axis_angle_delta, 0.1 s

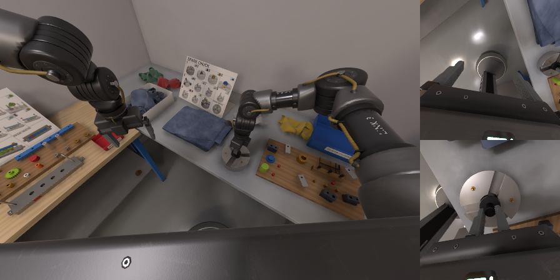R 508 -166 101, 0 0 -100, 79 -61 0, 23. L 431 240 321, 0 0 -100, 22 -98 0, 110. Base. Camera 124 -4 710, 60 -3 -80, -6 -100 0

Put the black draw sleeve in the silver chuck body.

right position: 0.0 0.0 -0.4; gripper: 0.0
left position: 0.0 0.0 0.0
base: 0.0 0.0 0.0
